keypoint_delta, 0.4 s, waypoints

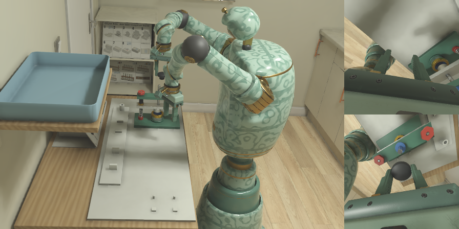R 1 709 1612, 1 100 1, -98 1 21, 42. L 46 821 1419, 0 100 0, -58 0 82, 48. Base. Camera 964, 3 50 87, 100 -7 0

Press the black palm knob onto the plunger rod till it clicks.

R492499482490500502507499498 L500500500 B500500500
